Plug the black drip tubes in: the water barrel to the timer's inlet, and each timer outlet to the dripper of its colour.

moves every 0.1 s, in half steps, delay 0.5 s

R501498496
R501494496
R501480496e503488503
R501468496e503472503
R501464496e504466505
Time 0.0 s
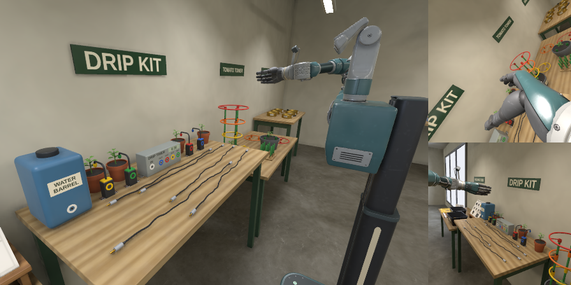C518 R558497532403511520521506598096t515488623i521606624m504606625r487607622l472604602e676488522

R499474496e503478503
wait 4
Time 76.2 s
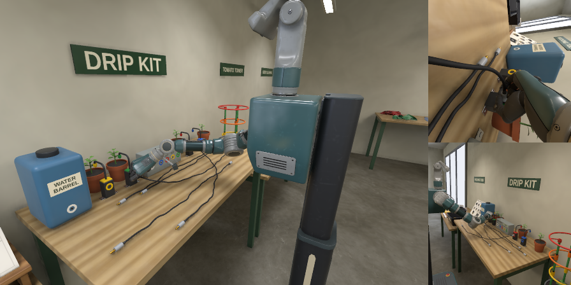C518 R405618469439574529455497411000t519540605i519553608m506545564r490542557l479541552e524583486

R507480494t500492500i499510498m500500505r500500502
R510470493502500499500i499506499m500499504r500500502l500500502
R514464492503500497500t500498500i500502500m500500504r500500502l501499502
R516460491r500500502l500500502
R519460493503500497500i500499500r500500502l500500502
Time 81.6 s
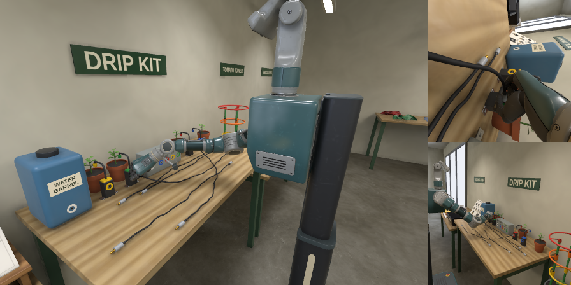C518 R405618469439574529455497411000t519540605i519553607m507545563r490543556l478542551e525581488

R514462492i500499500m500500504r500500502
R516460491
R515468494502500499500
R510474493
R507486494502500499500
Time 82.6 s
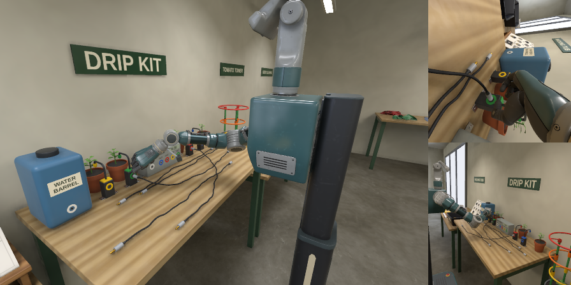C518 R411606467439573531454499411012t518528606i517566608m506544575r490540566l479539559e528579493

R492526494507500496500t500506498i501494498m500500498r500501498l500501499
R489538491509500495500t500502499i500498499m500500499r500501500l500501500
R489544491509500495500t501506498i501494498m500500498r500500498l500500498
R494542493t500498501i500502501m500500501r500500501l500500501
R497532497
R501518498
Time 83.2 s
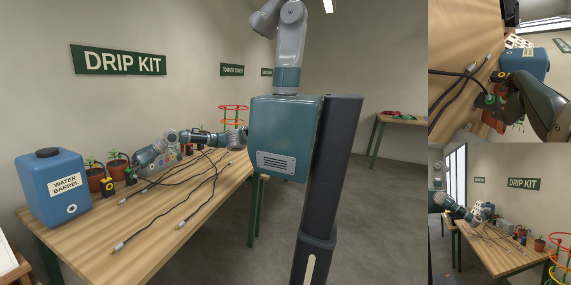C518 R411607467440573532454502411010t517529606i518564607m507544574r490540566l479539559e527579492

R501508498t500498501
hold
hold
hold
R501496498t500505500i500496500
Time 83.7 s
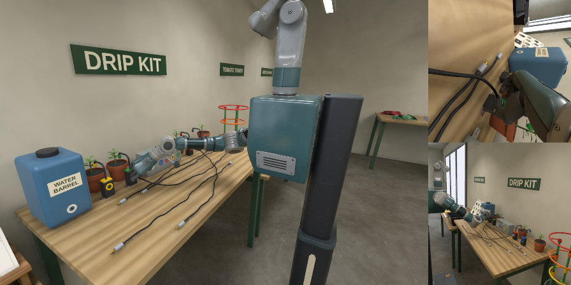C518 R408617466442573536454507411008t518531606i518563607m507544574r490541566l478539559e525581488

R499494498
Ri500495500
Rt500498500i501495500
Rt500501499i500498499r500500499l501500499
R499498498t500506496i501495496m500500497r500500497l501500498
R496498501t501512494i502492495l501500497
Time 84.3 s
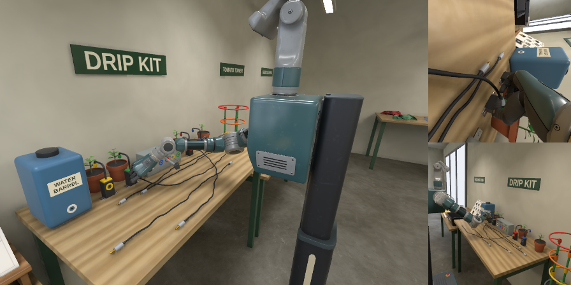C518 R408617466442573536454507411005t518533607i518561608m507544574r490541566l478539560e525581489

R495498504i502491495m500500497r500500497
R491498507491500507500t501513494i502488494m500500497r500500497l500500498
R490498509480500512500t500514493i501487493m500500497r500500497l500500498
R491498511473500514500m500500497r500500497l500500498
R489494513469500517500t499511495i502488494m500500497r500500497l500501498
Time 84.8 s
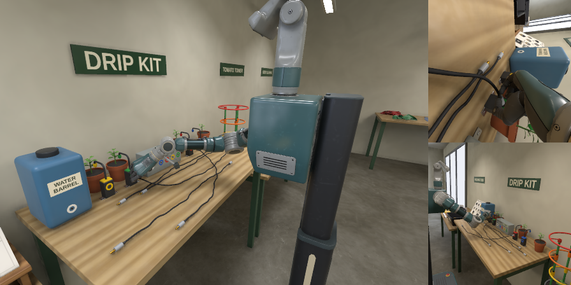C518 R408617466442573535454507411003t518533606i519559607m507544572r490541564l479539558e525580488

R486492516468502519500t499509497m500500497l500501498
R483490515469502517500m500500497r500501497l500501498
R482490511491502507500
R483490507515500494500t499508497i497493497m500501498l500501498
R492488500529500486500t499505498i496495498m500501498r499501499
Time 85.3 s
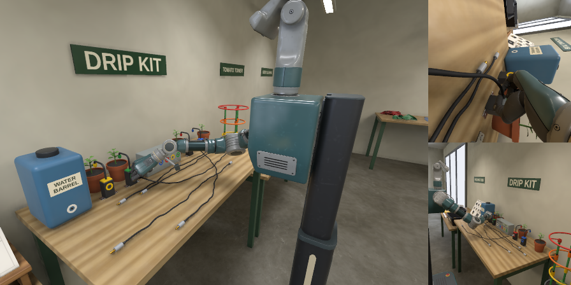C518 R407618467436573522455488411000t520540602i521554605m507544567r490540560l479540554e528583488

R498486499531500485500t499503499i496497499
R496486499523502492500t499502499r499501499
Rt500502500i500496498r500501499
Rt499501500i500497499m500500502r500501501l500500501
Ri500498499m500499503r500500502l501499502
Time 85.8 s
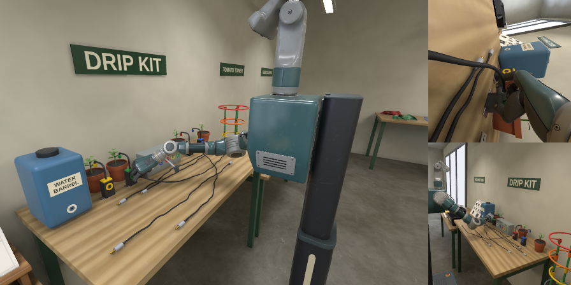C518 R405618469435573522455486412000t519542604i523552606m507545563r490541557l478541551e526583488

R496484501m500500502
R500492500t500498500i500502499m500500502r500498502
R505496496t500492502i499508499m500499507r500498504l500500503
R507490496500500500500t499489501i498512499m500497508r500499507l500499503
R507480494i499511499m499499509
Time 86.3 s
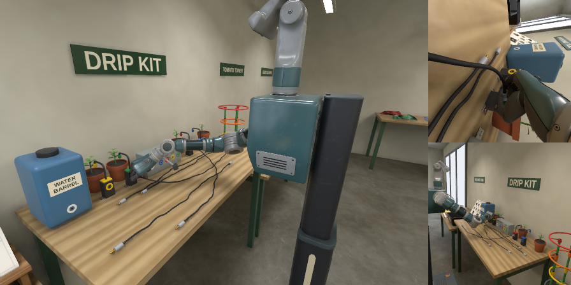C518 R405618469439573529454497411000t518540606i519552608m507545563r490543557l478541552e524581488

R510468491502500499500t500495500i499506498m499501507r500500504l500500502
R516464489504500499500t500498500l500500502
R518460489i500500499m500500501
R518462491503500497500i500498500l500500502e505482517
R514466492
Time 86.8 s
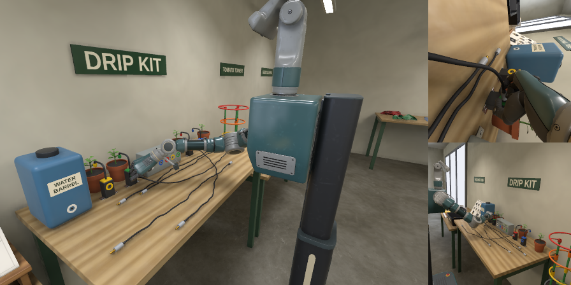C518 R406617469438573529454497411008t517530607i517565608m506542571r490540564l478540556e525580489

R510476491l501500501
R507486494
R503492497l501499501
R501496498
hold
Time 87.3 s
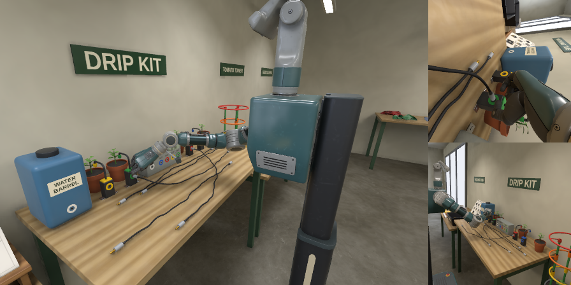C518 R410607467439573531454500411011t517528607i517566608m506543574r490540566l478540559e527577493

hold
R496510495504500499500t500501499i500499500
R494524493508500498500t501506498i501494498m500501498r500500498l500500498
R490540493509500495500t500502499i500498499m500501500r500500501l500500499
R490546493509500495500t501506498i501494498m500500498r500500498l500500498
R494542493507500496500t500498501i500502501m500500501r500500501l500500501
R499530496
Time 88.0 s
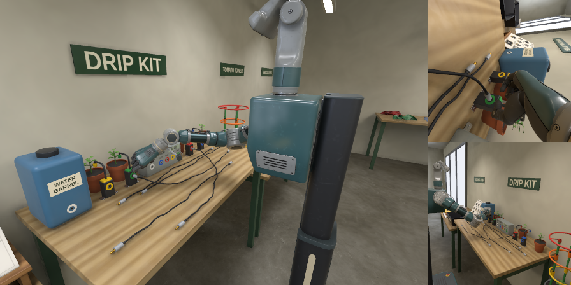C518 R411606467439573531454500411011t517528607i517566608m506543574r490540566l479539560e527577493

R501518498m500500502
R501508498
hold
R501500496
hold
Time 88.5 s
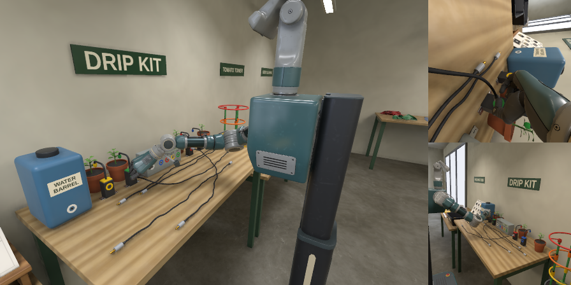C518 R408616466442573536454508411005t518532605i518562607m506543573r490540565l479539559e525579490

hold
hold
R499496498t500505500i500495500
R499492498
R499492498i500495500
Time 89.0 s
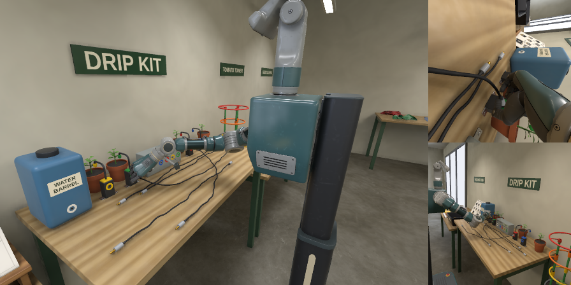C518 R408618466442573536454508411009t518530606i518564607m506543574r490540566l479539559e525579489

Rt500497500i501495500
R499498498t500500499i501498499m500500499r500500499
R498498499t500505496i501495496m500500497r500500497l501500498
R496500501t500507496
R494500502499500502500t500508497i501493497m500500497r500500497l501500497
R493498506490500507500t500509496i502491496m500500497r500500497
R492498508478500510500t500510496i502489495m500500497r500500497l501500497
